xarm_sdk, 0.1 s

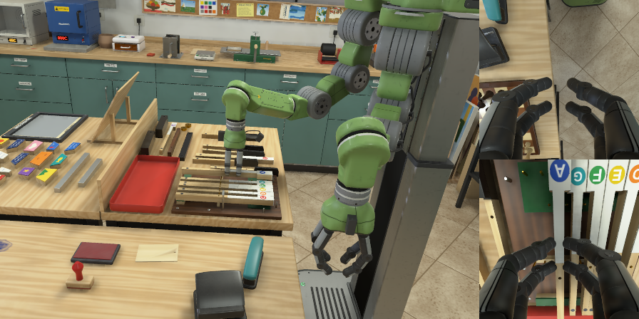R 478 42 73, 0 0 -100, 0 100 0, 6, tips 19 -10 146, 18 12 146, -18 12 146, -18 -11 146. L 264 585 172, 0 0 -100, -100 10 0, 18, tips 19 17 147, 18 -17 146, -18 -17 146, -18 17 146. Base. Camera 471 1175 677, -1 -90 -45, -100 -2 6
right.set_servo_cartesian([478.2, 42.1, 73.1, 180.0, 0.1, -179.8])
right.set_gripper_position(44)
right.move_thumb(18.7, -10.5, 146.0)
right.move_index(18.4, 12.0, 145.8)
right.move_middle(-18.4, 11.8, 145.7)
right.move_ring(-18.4, -10.9, 145.8)
left.set_servo_cartesian([264.3, 584.9, 171.7, 179.9, -0.1, -95.5])
left.set_gripper_position(124)
left.move_thumb(18.6, 17.3, 146.5)
left.move_index(18.4, -17.2, 146.3)
left.move_middle(-18.4, -17.4, 146.3)
left.move_ring(-18.4, 17.3, 146.1)
base.move(0.0, 0.0, 0.0)

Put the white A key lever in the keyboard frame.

right.set_servo_cartesian([478.1, 41.4, 71.3, 179.8, 0.6, -179.8])
right.set_gripper_position(0)
right.move_thumb(18.7, 5.6, 137.8)
right.move_index(18.4, -11.4, 134.3)
right.move_middle(-18.4, -10.7, 134.4)
right.move_ring(-18.4, 11.6, 134.5)
left.set_servo_cartesian([264.2, 584.8, 171.8, 179.9, 0.0, -95.5])
left.move_thumb(18.6, 17.6, 146.5)
left.move_index(18.4, -17.7, 146.2)
left.move_middle(-18.4, -17.4, 146.2)
left.move_ring(-18.4, 18.1, 146.3)
base.move(0.0, 0.1, 0.0)
